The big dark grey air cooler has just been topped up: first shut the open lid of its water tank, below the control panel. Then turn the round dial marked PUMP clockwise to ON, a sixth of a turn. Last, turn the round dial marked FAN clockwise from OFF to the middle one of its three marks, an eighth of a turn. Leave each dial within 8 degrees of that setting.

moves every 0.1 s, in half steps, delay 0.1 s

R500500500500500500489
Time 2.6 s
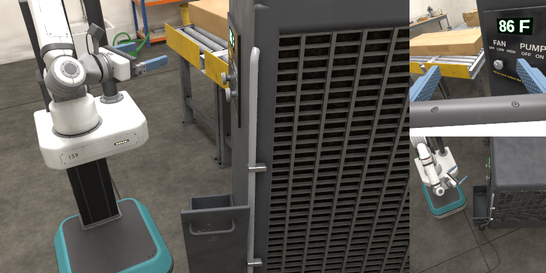C533 R454581476567507573573509432110e387516499

R501504493497500506500
R503512479493500513479
R510526454488504525500
R513542427482506537487
R515552407479508546500
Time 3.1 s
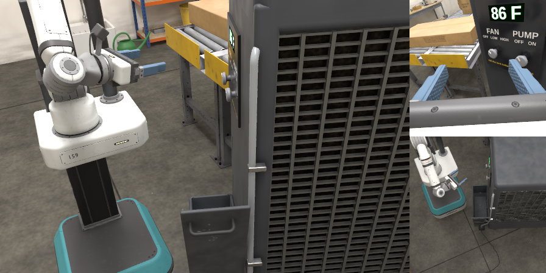C533 R456585469567521572570514430084e387517497

R516556395479512549487
R517558390486514547500
R518558389493516543486
R523560387497518538500
R524560389504520534487
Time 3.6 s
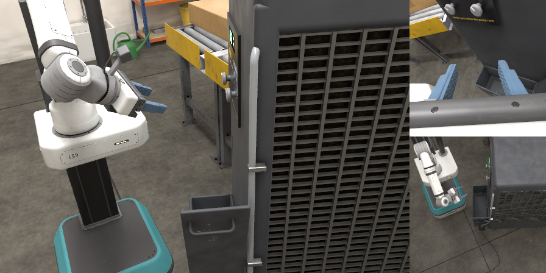C533 R460600440557556560553531421055e394522483

R524562392510522528500
R526566396514522524487
R529570401516522521500
R530576405520522516490
R534582414525522512500
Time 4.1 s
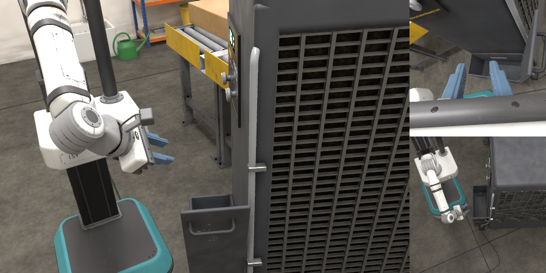C533 R468620409554562557525553419027e405542454

R535590424527522509500
R537596436527520506500
R538600448524520503500
R535594462523516502500
R532582475518512501500
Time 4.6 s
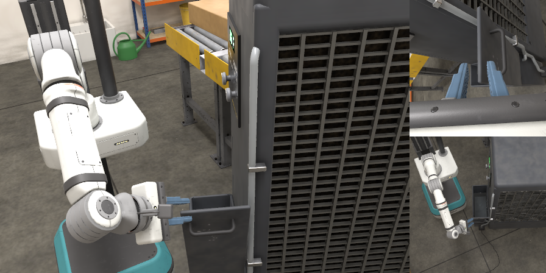C533 R477643394560553560509570429027e411565437

R524564486513510501500
R515542492508508500500
R507522495
hold
hold
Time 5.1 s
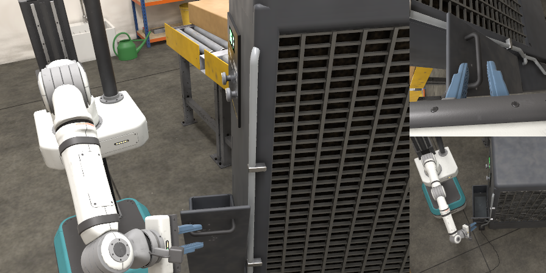C533 R482656391563548561504577436027e414582431

hold
hold
R512516519
R525530537
R534534543500502500500
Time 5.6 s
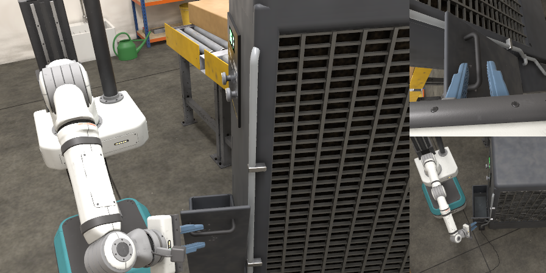C533 R483659394563548561504576436027e415581431

R531530537
R521520525
R510508512500500500474
R504502504
hold
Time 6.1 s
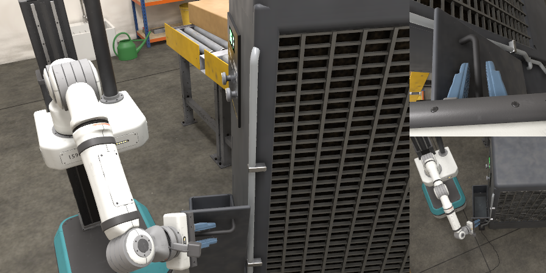C533 R489664400564548560504576436019e419581433

hold
hold
hold
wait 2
R499496510
R498490526
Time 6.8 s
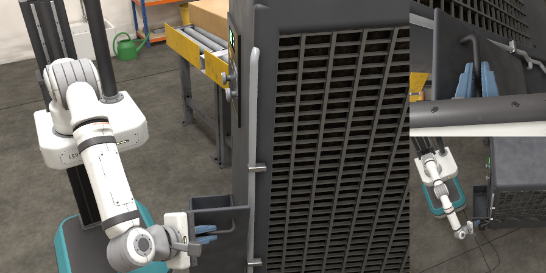C533 R489664401564548560503576436010e419580433

R498484552
R496480575499498499500
R495480594497498500500
R495484605497496500500
R494492609497496500500
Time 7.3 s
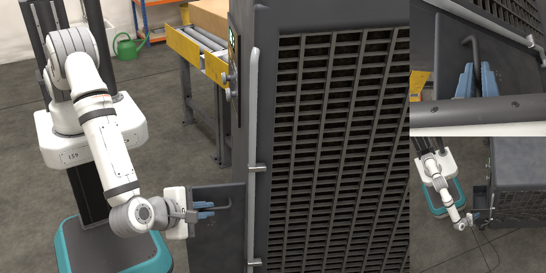C533 R488660419565550558503574433010e419565441

R496500611496498499500
R494508612494498500500
R496516611494498500500
R496526611494498500500
R496532608493498499500
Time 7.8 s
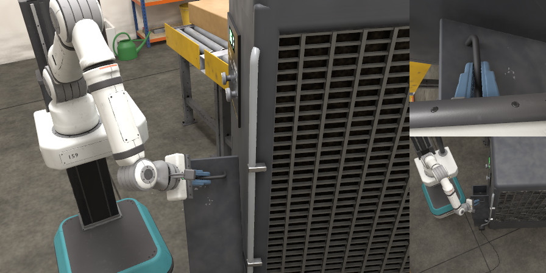C533 R486661449565553555504570429010e421550454

R497542603492498500500
R498548599492498500500
R499556595492498500500
R499562589490498502500
R500568582489498500500
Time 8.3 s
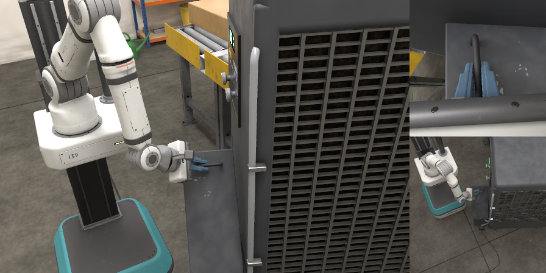C533 R484673477565557551504564423010e429548463

R502572578489500500500
R501578572487500499500
R504582566487500499500
R504588561487500499500
R503594555487502499500
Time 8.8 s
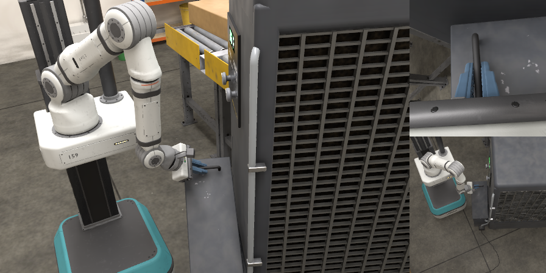C533 R483695499564563543505552415010e451564470

R505600548484502499500
R506600541484502499500
R507598531486502498500
R508592524486502498500
R509580514486502498500
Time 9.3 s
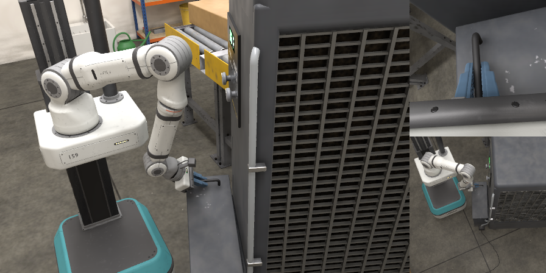C533 R482718510565568535506541409010e466586479

R509568508489502498500
R510558504491502497500
R510546501494502497500
R510530498496502499500
R511520497
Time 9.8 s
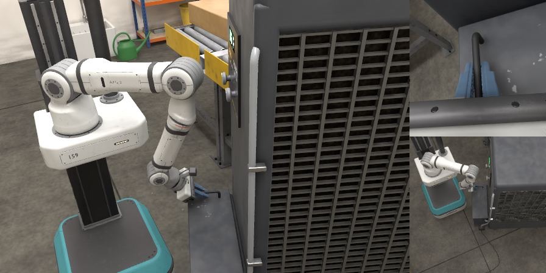C533 R481734513565571528506532405010e473603487

R510510495499502499500
R511500494
hold
hold
R511500494500502497516
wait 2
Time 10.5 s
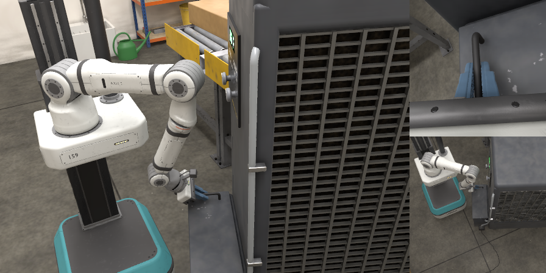C533 R481736514565571528506531405012e473606488

hold
hold
hold
R499490499501500501500
R493474496503500503500
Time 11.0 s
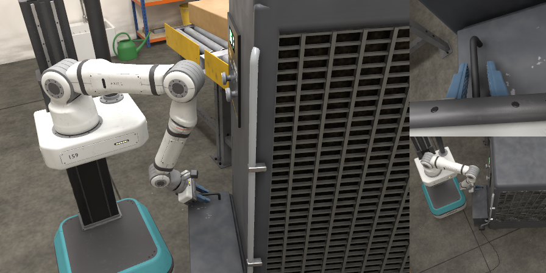C533 R482735513565571527506531405026e473605487

R488448486504500501500
R488420475506498503500
R493398463507498501532
R500388453504498498500
R508386447503500494500
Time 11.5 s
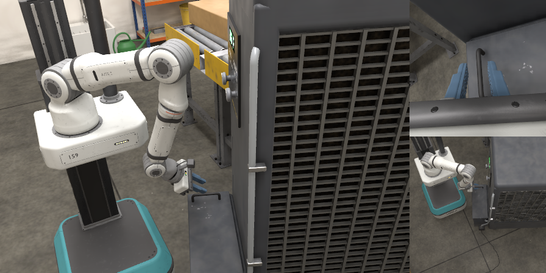C533 R481713505564570531506536407037e463581477

R512386443500502492500
R515386443498502490500
R516386444498502487500
R518384446497504483500
R521382448496506480500
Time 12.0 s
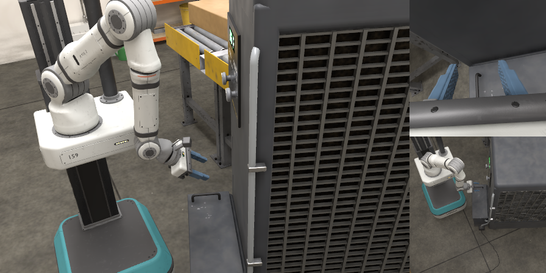C533 R484685491571564529508534406058e447556473

R522380452496506477500
R522378458498506476500
R523374464500508473500
R523372472502512469500
R525370482502512466500
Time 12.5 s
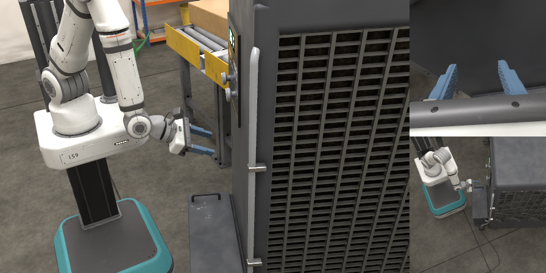C533 R491648479587545521508530405058e422532482

R524370489503514465500
R518380498507514466500
R512398505507512469500
R507424507506510476500
R505450507505508483500
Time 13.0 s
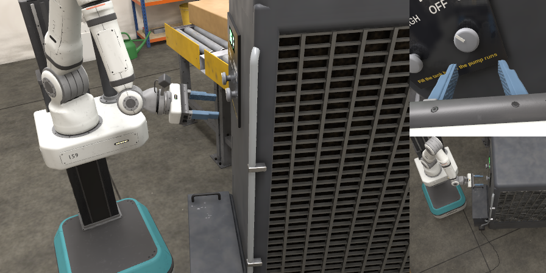C533 R495621478597519513506532406058e411523492

R502472504504504490500
R501488501
hold
R500500500
hold
R511498502
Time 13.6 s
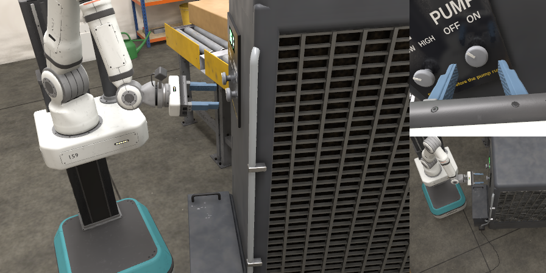C533 R496616479599513511505534406058e409522495

R533496503
R543498504
R538500503501500499500
R528500502
R517502502
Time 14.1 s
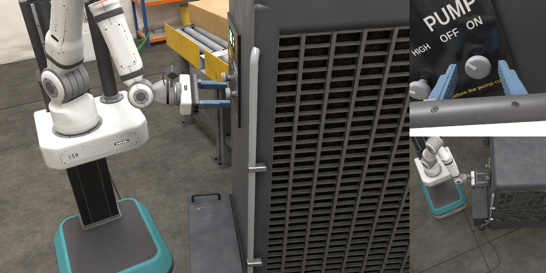C533 R504615480599513511506535406058e413523496

R507500501500500500460
R500500500500500500460
R500500500500500500460
R500500500
R500498500500500500460
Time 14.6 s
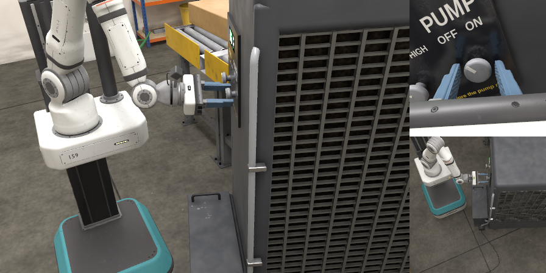C533 R506616480599513511506535406040e414523495

R497498500500500500461
hold
hold
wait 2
R499498501523500502500
R499498501548500501500
